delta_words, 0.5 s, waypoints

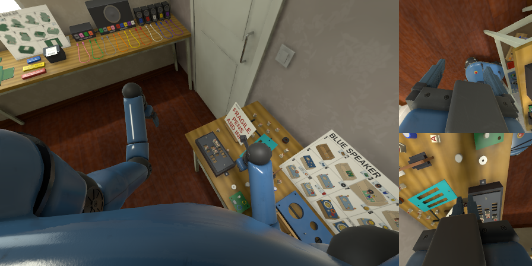R 200 696 241, 3 99 17, -91 10 -40, 13. L -278 700 480, 0 100 0, 98 0 -17, 94. Base. Camera 1586, 0 86 51, 100 0 0

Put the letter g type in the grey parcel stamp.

R right 0 close 2 L right 0 B569559537
